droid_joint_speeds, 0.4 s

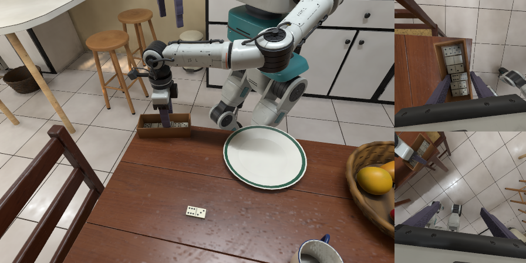R joints 110 41 -85 114 111 -100 76, 375 -148 266, 0 0 -100, 0 -100 0, 128. L joints 76 20 -85 67 78 -85 14, 558 121 25, 0 0 -100, -55 -84 0, 62. Torso joints 317. Camera 760 665 567, -35 -60 -72, -84 54 -4

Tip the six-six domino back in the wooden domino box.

[0.00, 0.00, 0.00, 0.00, 0.00, 0.00, 0.00, 0.00, -0.01, -0.01, 0.00, 0.00, -0.01, 0.00, 0.01, 0.51, 0.000]
